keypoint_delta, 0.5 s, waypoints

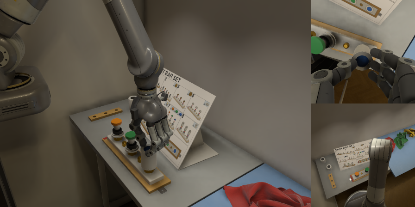R -32 519 745, 0 100 0, 77 0 -64, 28, tips 0 -26 175, 30 24 177, 0 25 177, -30 24 177. Camera 664, -1 45 90, 100 2 0

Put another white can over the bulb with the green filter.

R499410531473501523531499473t500480501i500520501m500518501r500520501
